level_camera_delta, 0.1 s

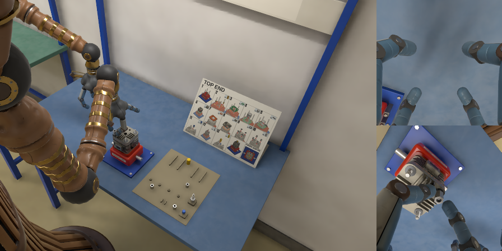R -239 918 891, 0 100 0, -82 0 58, 21, tips 0 -21 179, 138 0 164, 0 20 179, -146 0 158. L -373 993 1160, 0 100 0, -63 0 78, 101, tips 0 60 179, 61 0 179, 0 -60 179, -60 0 179. Base. Camera 1108, 6 69 72, 100 -9 0

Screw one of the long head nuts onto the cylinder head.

R500501500501452499500t500500500i504500496m500500500r500500500 L500500500500500500499t500500500i501500500m500500500r500500500 B500500500
